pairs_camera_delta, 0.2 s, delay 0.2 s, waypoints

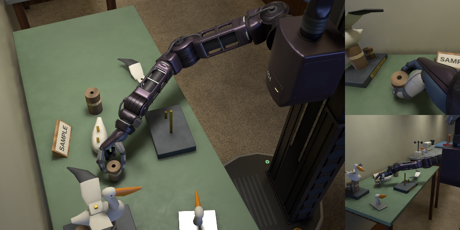R -178 161 1207, 15 99 8, -98 16 -13, 35, tips 13 15 104, 20 62 105, 5 63 105, -8 34 49, -18 34 44. Base. Camera 1875, 0 -64 -76

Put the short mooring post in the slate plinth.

position x=+29 y=-42 z=-47 grip=-14 thumb thumb_x=+2 thumb_y=+23 thumb_z=-6 index index_x=-1 index_y=-11 index_z=-3 middle middle_x=+0 middle_y=-12 middle_z=-4 ring ring_x=+0 ring_y=+1 ring_z=-1 little little_x=+0 little_y=+1 little_z=-1
